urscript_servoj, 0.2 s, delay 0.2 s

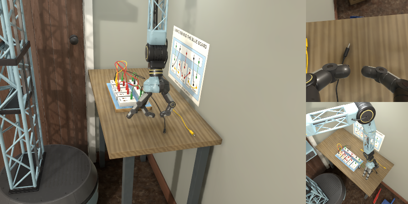R joints 25 80 -6 97 -115 16 -87, 553 -396 57, 0 -39 -92, -100 6 -3, 20, tips 0 -25 158, 30 124 157, 0 18 160, -30 119 162. Torso joints 902. Camera 265 -1342 616, 24 86 -44, 97 -23 8
servoj([0.4377, 1.3938, -0.1031, 1.6907, -2.0094, 0.2831, -1.5215])
rq_move(222)
set_thumb([0.000, -0.025, 0.158])
set_index([0.030, 0.124, 0.157])
set_middle([0.000, 0.018, 0.160])
set_ring([-0.030, 0.119, 0.162])
set_torso([0.902])

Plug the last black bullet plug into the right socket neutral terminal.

servoj([0.3099, 1.4727, -0.1554, 1.6018, -1.7154, 0.4502, -1.6025])
rq_move(230)
set_thumb([0.000, -0.021, 0.158])
set_index([0.030, 0.125, 0.157])
set_middle([0.000, 0.017, 0.160])
set_ring([-0.030, 0.125, 0.157])
set_torso([0.904])
